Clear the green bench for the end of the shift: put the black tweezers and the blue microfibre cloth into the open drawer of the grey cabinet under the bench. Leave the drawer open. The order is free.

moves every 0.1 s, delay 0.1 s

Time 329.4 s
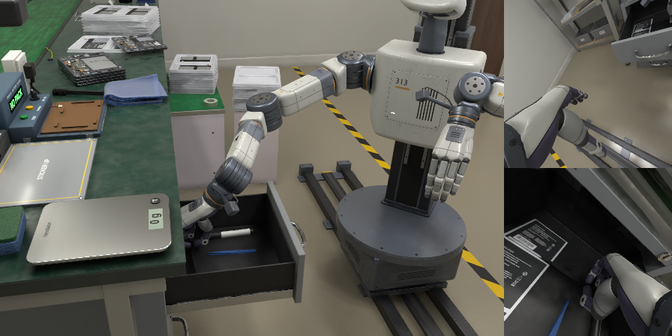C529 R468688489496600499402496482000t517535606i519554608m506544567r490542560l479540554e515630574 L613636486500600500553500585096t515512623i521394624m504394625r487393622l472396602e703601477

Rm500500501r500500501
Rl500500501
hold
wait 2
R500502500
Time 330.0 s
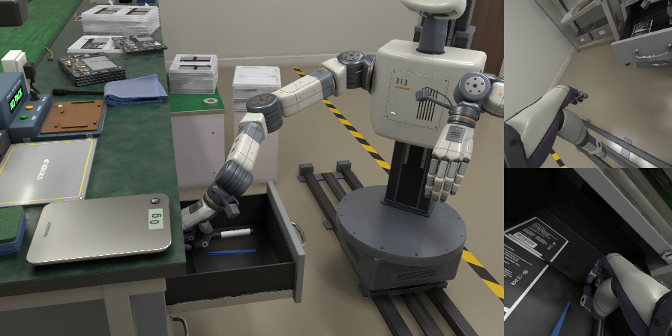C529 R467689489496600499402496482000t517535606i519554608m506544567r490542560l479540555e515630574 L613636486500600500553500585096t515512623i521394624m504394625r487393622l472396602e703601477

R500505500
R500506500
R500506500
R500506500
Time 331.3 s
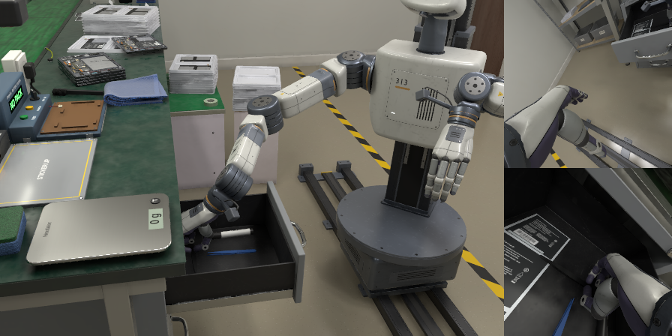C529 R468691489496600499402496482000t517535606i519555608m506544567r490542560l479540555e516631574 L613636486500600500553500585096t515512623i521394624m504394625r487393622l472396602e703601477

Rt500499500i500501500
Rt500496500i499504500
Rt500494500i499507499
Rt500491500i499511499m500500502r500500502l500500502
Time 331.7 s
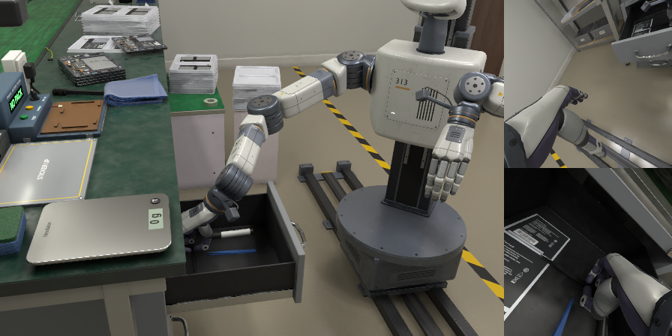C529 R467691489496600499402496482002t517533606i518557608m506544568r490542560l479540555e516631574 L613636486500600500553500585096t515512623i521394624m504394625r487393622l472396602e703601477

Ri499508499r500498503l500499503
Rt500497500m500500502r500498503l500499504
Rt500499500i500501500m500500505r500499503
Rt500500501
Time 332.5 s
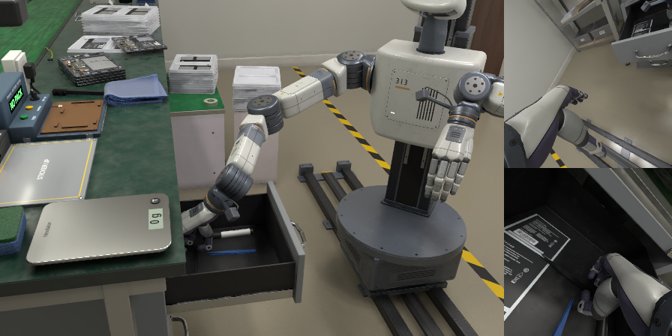C529 R468691489496600499402496482014t517526606i518566607m506544574r490540565l478539559e516631574 L613636486500600500553500585096t515512623i521394624m504394625r487393622l472396602e703601477

R501483501
R505468501
R516460503
R526458505t500503500
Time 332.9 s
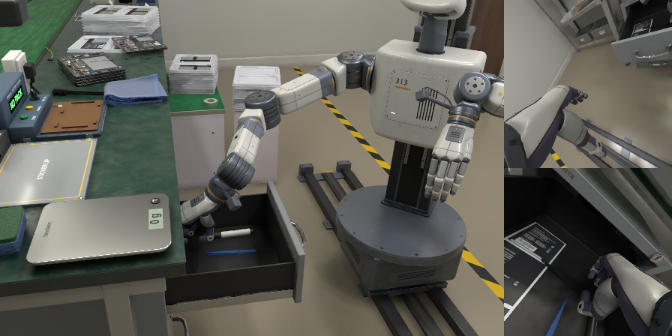C529 R469682489495600499402495482014t517526606i518566607m506544574r490540566l478539559e514628575 L613636486500600500553500585096t515512623i521394624m504394625r487393622l472396602e703601477

R532458506
R533458506
R529456505
R523453505
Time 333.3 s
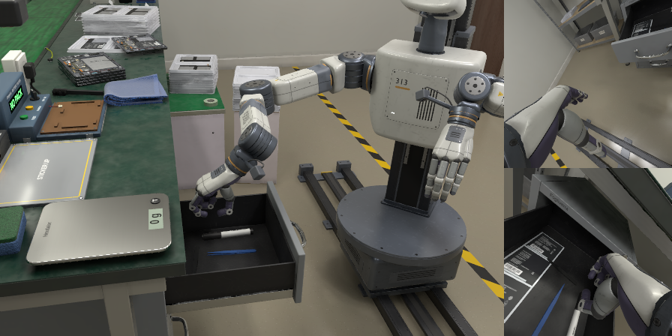C529 R484660492495600499402495482012t517528607i518566607m506544574r490540566l478539559e509619581 L613636486500600500553500585096t515512623i521394624m504394625r487393622l472396602e703601477

R514451507
R506450510
R500451516501500499500
R497452522501500498500e494483514
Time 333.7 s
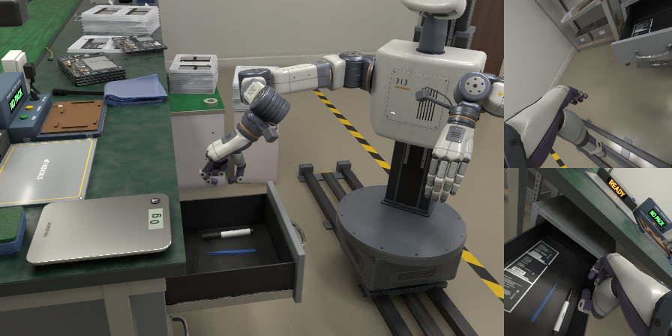C529 R488639497496600499402496482012t517528607i518566607m506544574r490540566l478539559e508609583 L613636486500600500553500585096t515512623i521394624m504394625r487393622l472396602e703601477

R495454527
R494456528500500498500
R493457529501500498500e495478521
R491458530501500498500e496475523
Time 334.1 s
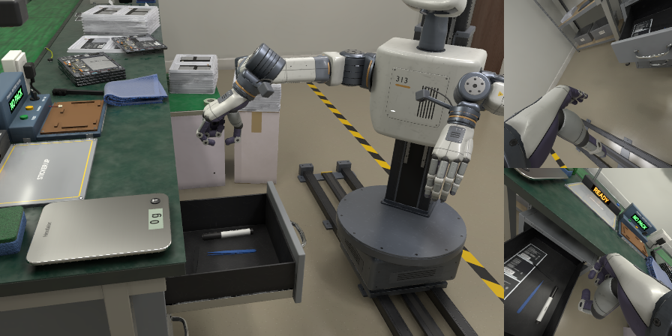C529 R485619509498600500402498482012t517528607i518566607m506544574r490540566l478539559e505601591 L613636486500600500553500585096t515512623i521394624m504394625r487393622l472396602e703601477

R488462534e496478526
R484468538500500499500e496479532
R479477542
R475483543
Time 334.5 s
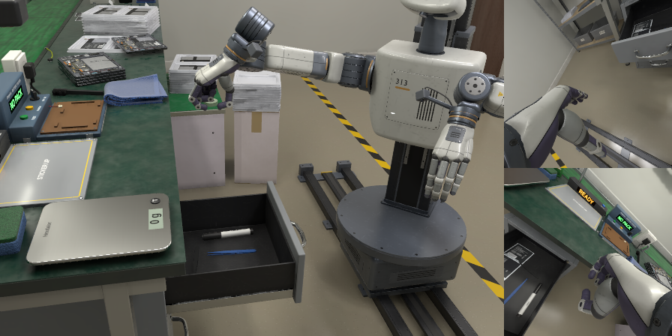C529 R480606523500600500402500482012t517528607i518566607m506544574r490540566l478539559e504594601 L613636486500600500553500585096t515512623i521394624m504394625r487393622l472396602e703601477

R473488544
R472491545
R472492545
R472492544
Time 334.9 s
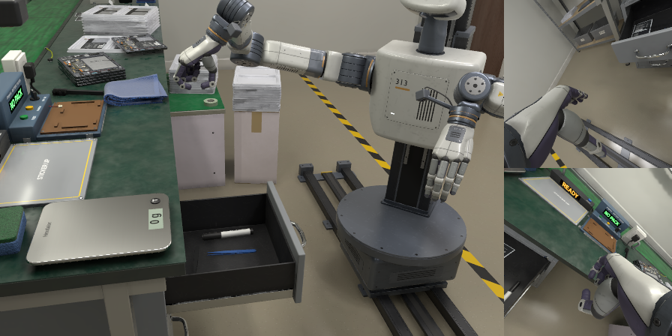C529 R467600545500600500402500482012t517528607i518566607m506544574r490540566l478539559e502594620 L613636486500600500553500585096t515512623i521394624m504394625r487393622l472396602e703601477

R471491544
R470492543
R467495540
R464498537
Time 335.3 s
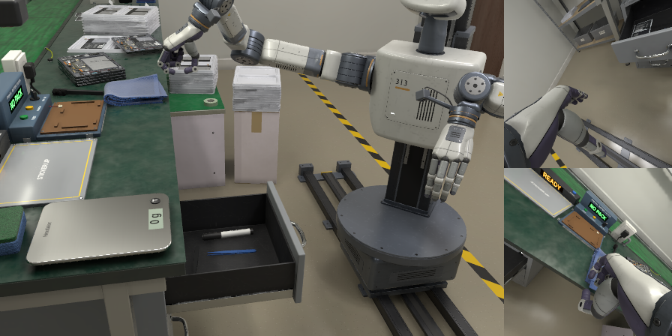C529 R453597564500600500402500482012t517528607i518566607m506544574r490540566l478539559e503596631 L613636486500600500553500585096t515512623i521394624m504394625r487393622l472396602e703601477

R460502532
R456505528
R457507522
R460508518
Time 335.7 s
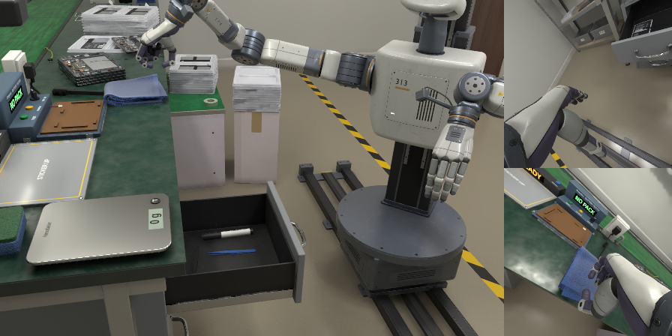C529 R435599577500600500402500482012t517528607i518566607m506544574r490540566l478539559e503597633 L613636486500600500553500585096t515512623i521394624m504394625r487393622l472396602e703601477

R466507514
R471506512
R477504509
R483503507
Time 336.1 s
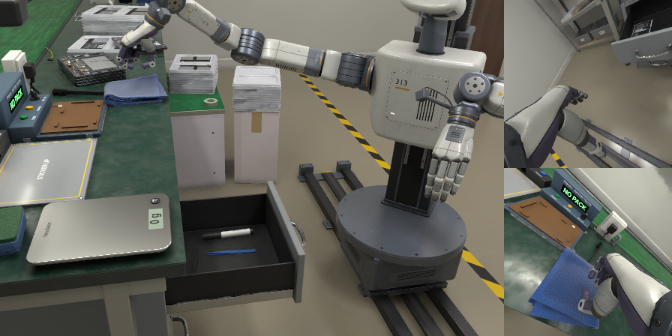C529 R423601582500600500402500482012t517528607i518566607m506544574r490540566l478539559e502596630 L613636486500600500553500585096t515512623i521394624m504394625r487393622l472396602e703601477

R491501504
R497500501500500500500
R500500499
hold
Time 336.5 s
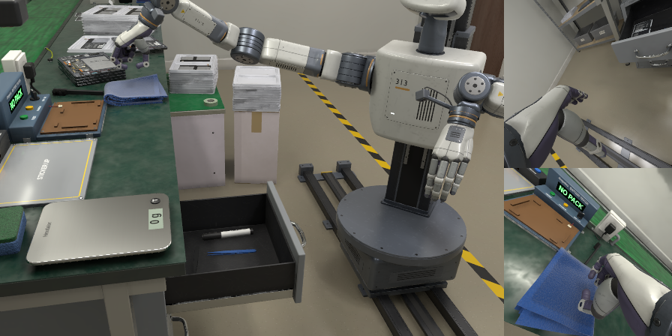C529 R419602583500600500402500482012t517528607i518566607m506544574r490540566l478539559e502595628 L613636486500600500553500585096t515512623i521394624m504394625r487393622l472396602e703601477

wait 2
Rt500499501i499501503m500500501
Rt501492510i499510512m499501514r499500503l501500502
Rt502478517i499524517m498515536r499503528l502496515
Rt501467515i502533512m497546547r497530552l499512540
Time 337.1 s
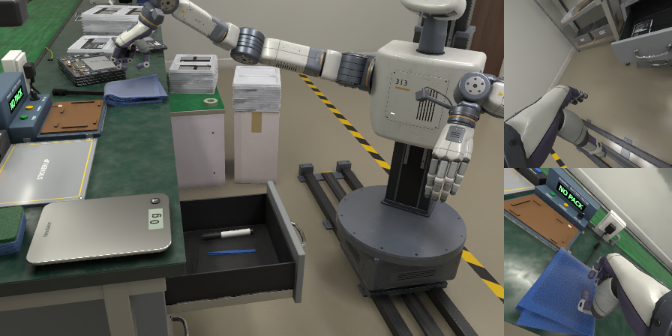C529 R419602583500600500402500482019t518524613i516573616m506543583r490539568l479539561e502595628 L613636486500600500553500585096t515512623i521394624m504394625r487393622l472396602e703601477

Rt498469507i504524505m499558535r497561549l494544546
Ri504514499m500546514r497562526l492565526
Rt497492498i503506499m501521501r501533505l494548505
Rm500508499r501513498l498525493
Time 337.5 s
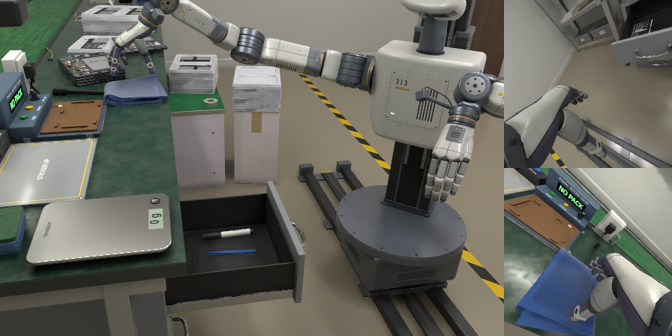C529 R419602583500600500402500482096t516490624i520603625m504601626r487598623l473589609e502595628 L613636486500600500553500585096t515512623i521394624m504394625r487393622l472396602e703601477

Rr501506499l500509495
hold
hold
R500501499l500501500
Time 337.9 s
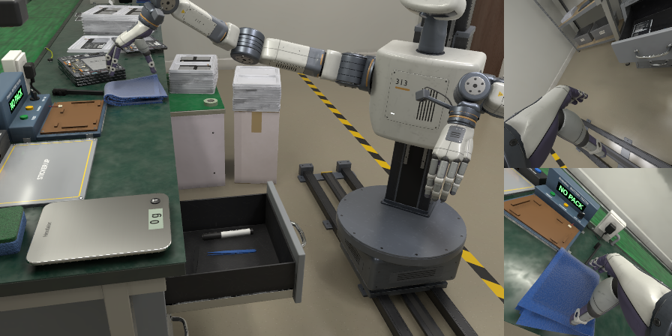C529 R419602583500600500402500482096t515488623i521606624m504606625r488606622l472604602e502595628 L613636486500600500553500585096t515512623i521394624m504394625r487393622l472396602e703601477

R501508495
R502516490
R502521490
R501521493
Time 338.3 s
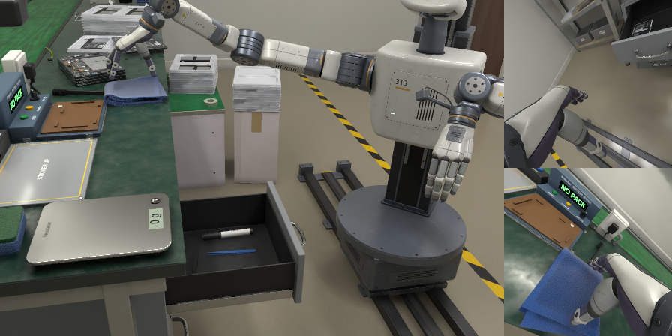C529 R420606580500600500402500482096t515488623i521606624m504606625r488607622l472604602e502598629 L613636486500600500553500585096t515512623i521394624m504394625r487393622l472396602e703601477

R500519496
R500516498
R500511500
R500507500
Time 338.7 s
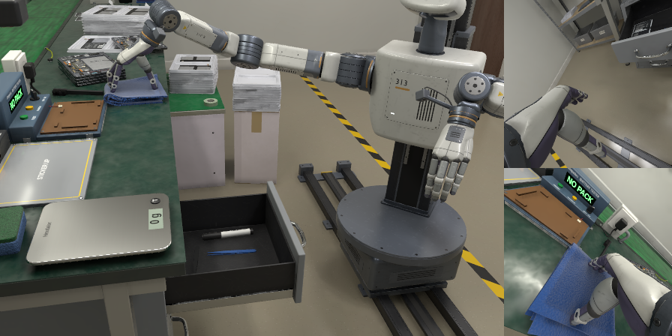C529 R420613579500600500402500482096t515488623i521606624m504606625r488607622l472604602e502600631 L613636486500600500553500585096t515512623i521394624m504394625r487393622l472396602e703601477

R500504500i500499500
Rt501499500m500500501
hold
hold
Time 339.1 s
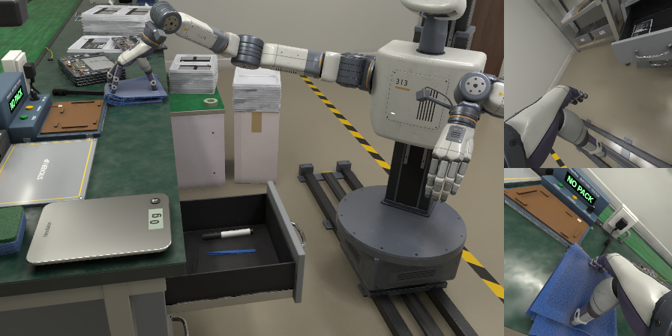C529 R420614579499600500402499482096t515488623i521606624m504607625r488607622l472604602e502601632 L613636486500600500553500585096t515512623i521394624m504394625r487393622l472396602e703601477

hold
Rt501507502i500493502m501495500r500495500l500497502
Rt500509502i500489502
Rt500509501m500495500r500495500l500497502
Rm500494501r500495500l500496502
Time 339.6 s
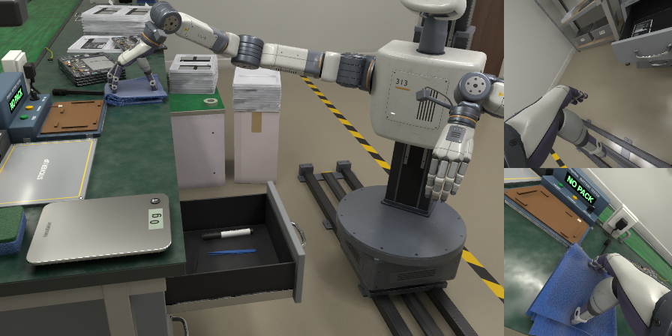C529 R420614579499600500402499482096t515490624i521602625m504605625r488604622l472602604e502601632 L613636486500600500553500585096t515512623i521394624m504394625r487393622l472396602e703601477

Rt500507500i500494500m500494500r500495500
Rt501508500i500494500r500495500l500497501
Rt501508500i500494500m500494500r500494500
Rt500508501i500493501m500494501r500494500
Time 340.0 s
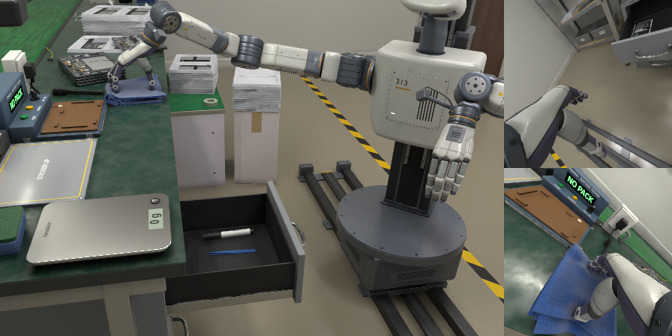C529 R420614579499600499402499482086t515498624i521596625m504601625r488598621l472597606e502601632 L613636486500600500553500585096t515512623i521394624m504394625r487393622l472396602e703601477

Rt500508501i500492501m500493501r500494500l500491503
Rr500494500l500485504
Rm500495500r500494500
Ri501495500m500495500r500494500l501492501
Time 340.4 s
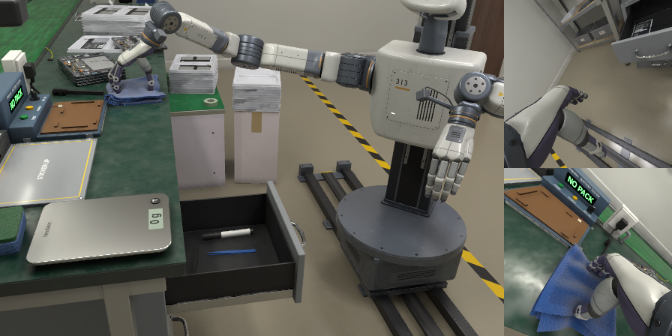C529 R420614579499600499402499482078t515501624i520591625m504596625r488592621l472586609e502601631 L613636486500600500553500585096t515512623i521394624m504394625r487393622l472396602e703601477

Rm500495500r500494501l500496500
Ri500495500m500494500r500494501l500496500
Rt500502500i500494500r499495500l500496500
Rt500501500m500495500r499495500l500496500
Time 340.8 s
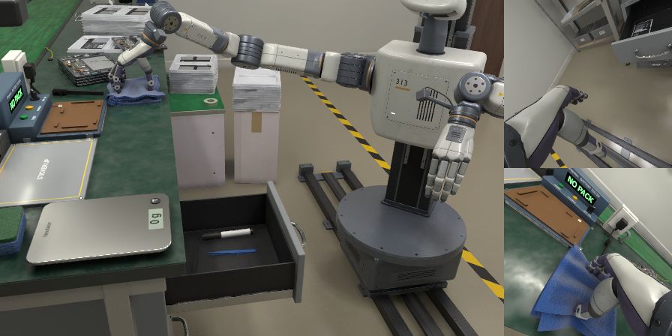C529 R420614579500600499402499482074t515502624i521589625m504593625r488586622l472579609e502601631 L613636486500600500553500585096t515512623i521394624m504394625r487393622l472396602e703601477

R499503501i500494500m500495500r500495500l500496500
Ri500494500m500495500r500495500l500496500
R500504501i500494500m500495500r500495500l500496500
Ri500495500m500495500r500495500l500496500
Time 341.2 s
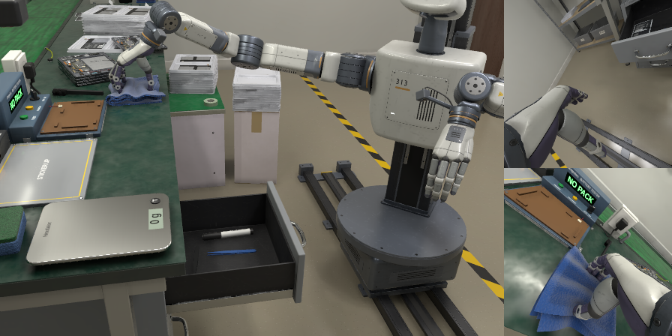C529 R420614579500600499402499482070t515501624i521584625m504588625r488582622l472574609e502601631 L613636486500600500553500585096t515512623i521394624m504394625r487393622l472396602e703601477

Ri500495500m500495500r500495500l500495500
Ri500495500m500495500r500495500l500495500
Ri500495500r500495500l500495500
Ri500495500m500495500r500495500l500494500
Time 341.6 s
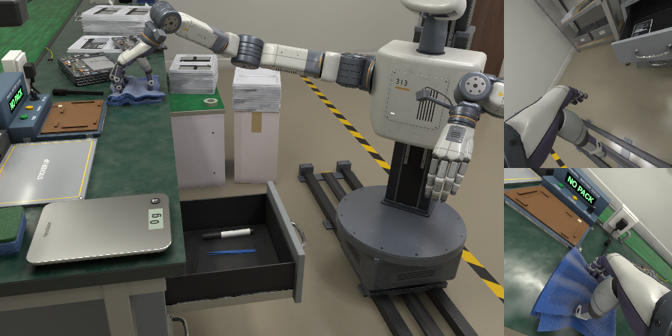C529 R420614579500600499402499482067t515501624i521581625m504584625r488577622l472568610e502601631 L613636486500600500553500585096t515512623i521394624m504394625r487393622l472396602e703601477

Ri500495500r500494500l501494500
Rt501509501i500497500m500499501r500501500l501513500
Rt501526499i500489499m500495500l500514500
Rt503541494i500481496m500491498r500502499
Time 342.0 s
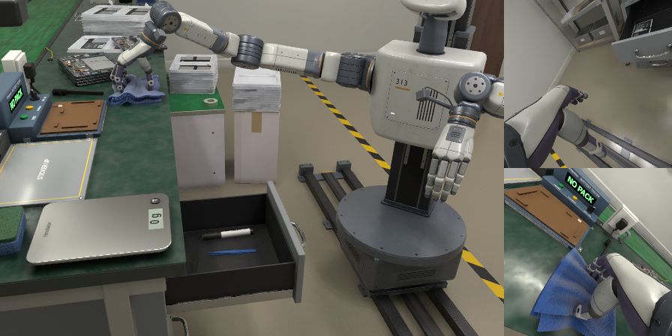C529 R420614579500600499402500482062t515503624i521579625m504582625r488575622l472571610e502601631 L613636486500600500553500585096t515512623i521394624m504394625r487393622l472396602e703601477

Rt503544490i500477495m500487498r500498500l500501499
Rt503536487i500476494m500484497r500491500l500491499
Rt503527489i499477494m500485498r500489500l500489500
Rt503526489i499476493m500486497r500489500l500490500
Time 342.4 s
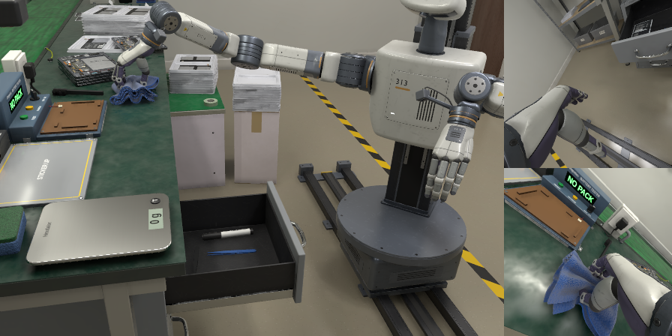C529 R420614579500600499402500482024t516532622i521568624m504572624r488573622l472574609e502601631 L613636486500600500553500585096t515512623i521394624m504394625r487393622l472396602e703601477

Rt503527488i499476492m501487497r500491500l500493500
Rt503529487i499475492m501487497r500492499l500494500
R500496500t503530487i499474492m501487497r500492497
R500481500t503531486i499474491m500486496r500492497l501496500
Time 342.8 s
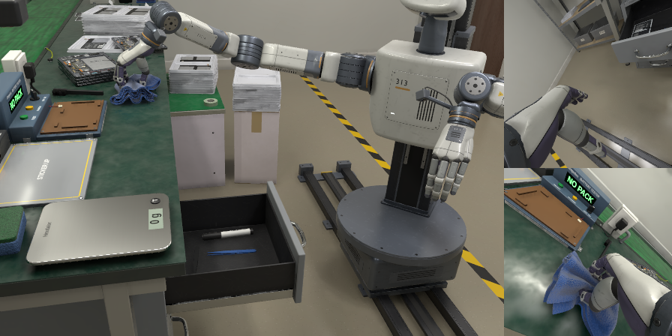C529 R420614579499600499402499482020t516531622i521566625m504567624r488565623l472563609e502601631 L613636486500600500553500585096t515512623i521394624m504394625r487393622l472396602e703601477

R502465500t503534485i499473490m501486496l501496500
R506452498t503535484i498473490m501486496l500496500
R515453494l500497500
R529465486t503537483i499472489m500486495l500497500
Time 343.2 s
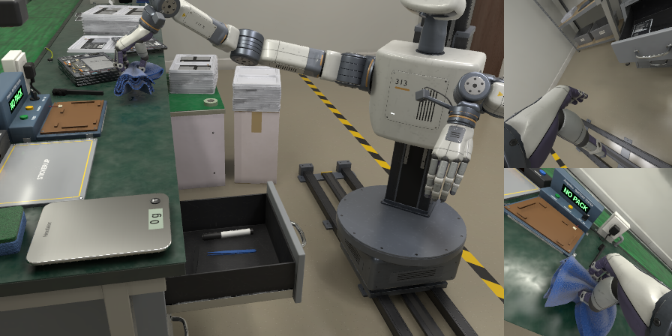C529 R422597578500600499402500482018t516529623i520562626m504563626r487561621l472558609e503592624 L613636486500600500553500585096t515512623i521394624m504394625r487393622l472396602e703601477

R541480481t504538483r501496499l500497500
R547492479t504539482i500472488m501486494l500497500
R548500479i501472488m501485494l500497500
R549503478r500496499
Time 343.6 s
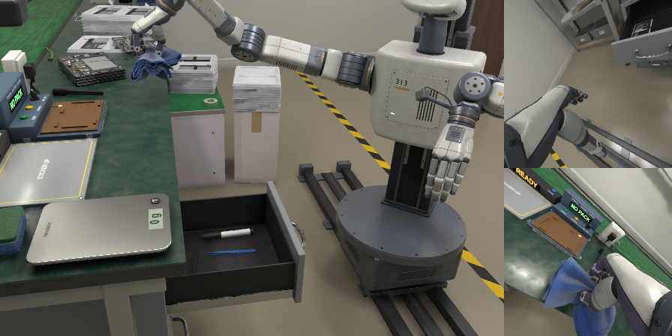C529 R437590571500600500402500482018t516529624i519561626m504562626r488560621l472555610e503592626 L613636486500600500553500585096t515512623i521394624m504394625r487393622l472396602e703601477

R549503477i499472488
R548503477t504541481i499471488
R546504474r501496498l501499500
R542507468m501485494l501498500e499495486
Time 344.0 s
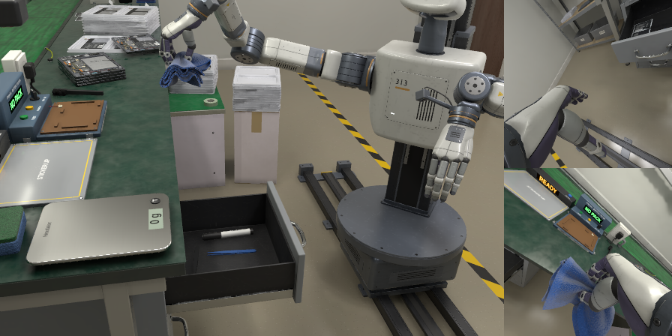C529 R461591560500600500402499482017t516528624i520560627m503561626r487559621l472553610e502594627 L613636486500600500553500585096t515512623i521394624m504394625r487393622l472396602e703601477

R537511462i498471487e500490482
R529514457t504543480m502485493e502486479
R523516454i498471487m502485493r500497499l500498499e502489473
R518517454e502493467
